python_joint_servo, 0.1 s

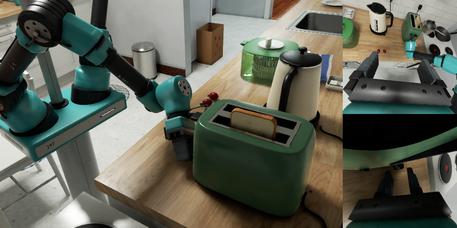R joints -23 52 102 -92 58 76, 733 -45 38, 58 -48 -66, 8 -77 63, 35. L joints -40 -22 133 -64 42 -110, 387 205 436, 84 -11 -53, -4 -99 13, 94. Camera 1140 -538 596, -57 62 -55, 76 65 -6
right.servo_j([-0.404, 0.911, 1.773, -1.613, 1.019, 1.318])
right.gripper.move(0.035)
left.servo_j([-0.701, -0.382, 2.313, -1.113, 0.739, -1.912])
left.gripper.move(0.094)

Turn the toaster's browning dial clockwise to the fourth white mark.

right.servo_j([-0.400, 0.923, 1.747, -1.611, 1.015, 1.304])
